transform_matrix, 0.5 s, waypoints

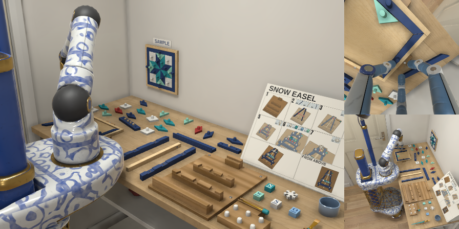R 332 450 64, 1 3 -100, -16 99 3, 31, tips 0 -23 146, 21 12 146, -21 12 147. Base. Camera -516 -963 696, 67 64 -37, 69 -72 0
matrix: -0.988 -0.155 0.005 0.332 -0.155 0.988 0.027 0.450 -0.009 0.026 -1.000 0.064; gripper: 0.031; thumb: 0.000 -0.023 0.146; index: 0.021 0.012 0.146; middle: -0.021 0.012 0.147
base: 0.000 0.000 0.000

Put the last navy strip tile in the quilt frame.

matrix: -0.995 0.099 0.007 0.314 0.099 0.995 0.005 0.518 -0.006 0.005 -1.000 0.064; gripper: 0.032; thumb: 0.000 -0.024 0.146; middle: -0.020 0.012 0.147
